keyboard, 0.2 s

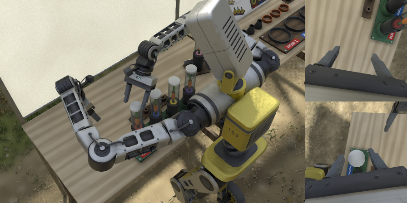R -93 981 779, -28 83 -49, -87 0 49, 64. L -276 1058 800, 22 96 19, 65 0 -76, 85. Base. Camera 1261, -2 78 62, 100 3 0

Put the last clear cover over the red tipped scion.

R> a4 r17 w22 k1 e1
